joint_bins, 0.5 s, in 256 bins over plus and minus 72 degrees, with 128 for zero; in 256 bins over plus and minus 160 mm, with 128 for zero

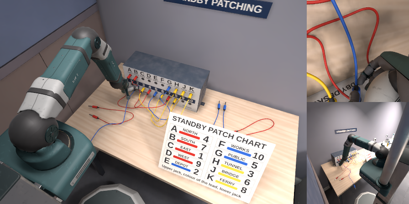R joints -10 74 89 -20 -109, 674 73 58, 73 -45 -51, 3 77 -63, 7, tips 19 31 106, 18 63 107, 6 43 72. Torso joints 793. Base. Camera -69 -433 963, 58 30 -76, 42 -91 -5

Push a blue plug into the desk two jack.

124 117 146 121 128 40 128 127 128 128 128 128 128 128 129 128 128 128 128
